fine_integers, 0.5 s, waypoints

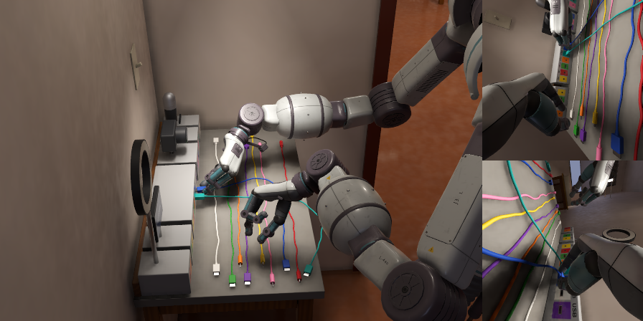R 750 -32 45, 68 34 -65, -28 94 20, 2, tips 17 41 152, 25 72 155, 9 56 78. L 551 203 97, 33 55 -77, -90 44 -7, 8, tips 21 -38 153, 23 -78 155, 9 -54 93. Base. Camera 326 1274 1084, 19 -80 -57, -98 -21 -4
74956,-3158,4527,-2292,23022,3783,201,1707,4146,15248,2475,7190,15460,892,5584,7849,55124,20294,9692,-13473,20921,4040,775,2126,-3796,15314,2344,-7783,15471,865,-5439,9324,0,0,0

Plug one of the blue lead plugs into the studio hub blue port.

75669,-2858,4332,-1910,23027,4054,0,2341,7385,14006,2988,4290,14173,890,5589,7842,55192,20331,9626,-13476,20931,4041,782,2140,-3851,15333,2341,-7686,15419,863,-5443,9340,6,4,2
